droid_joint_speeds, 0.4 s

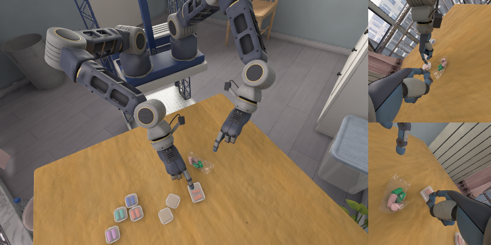R joints 49 66 67 95 77 -37 -122, 827 -206 20, 6 0 -100, 100 2 6, 0, tips 27 66 79, 24 93 102, 5 34 54, -8 32 49. L joints 5 49 18 74 31 42 -82, 817 -27 68, 2 -3 -100, -41 91 -4, 0, tips 27 -66 79, 24 -92 102, 4 -33 54, -9 -32 50. Torso joints 391. Camera 1100 -288 583, -61 26 -75, 46 89 -7

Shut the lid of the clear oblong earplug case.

[0.02, -0.08, 0.04, 0.00, 0.14, -0.02, -0.09, 1.00, 0.000, 0.000, 0.000, 0.000, 0.000, 0.000, 0.000, 0.000, 0.000, 0.000, 0.000, 0.000, 0.00, 0.00, 0.00, 0.00, 0.00, 0.00, 0.00, 1.00, 0.000, 0.000, 0.000, 0.000, 0.000, 0.000, 0.000, 0.000, 0.000, 0.000, 0.000, 0.000, 0.000]
